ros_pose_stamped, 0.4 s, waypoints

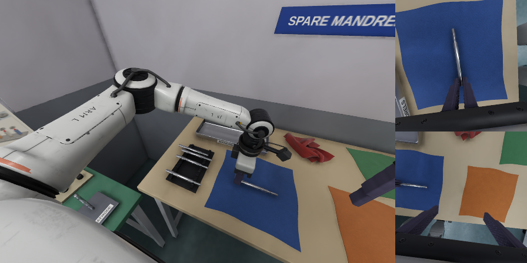R 411 -299 1030, 0 0 -100, 0 -100 0, 128. L 452 10 873, 0 0 -100, -100 -2 0, 11. Base. Head 25 40. Camera 147 36 1329, 69 32 -64, 42 -91 0
right_pose: {position: {x: 0.4109, y: -0.2988, z: 1.0299}, orientation: {x: -1.000, y: 0.000, z: 0.000, w: 0.000}}
right_gripper: {position: 0.1280}
left_pose: {position: {x: 0.4519, y: 0.0104, z: 0.8732}, orientation: {x: -0.714, y: 0.701, z: 0.000, w: 0.000}}
left_gripper: {position: 0.0108}
base: {forward: 0.0000, left: 0.0000, turn_left: 0.000}
head: {pan: 0.436, tilt: 0.697}

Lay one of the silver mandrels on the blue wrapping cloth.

right_pose: {position: {x: 0.4108, y: -0.2994, z: 1.0292}, orientation: {x: -1.000, y: 0.000, z: 0.000, w: 0.000}}
left_pose: {position: {x: 0.4519, y: 0.0104, z: 0.8702}, orientation: {x: -0.708, y: 0.706, z: 0.000, w: 0.000}}
left_gripper: {position: 0.0004}
base: {forward: -0.0001, left: 0.0000, turn_left: 0.000}
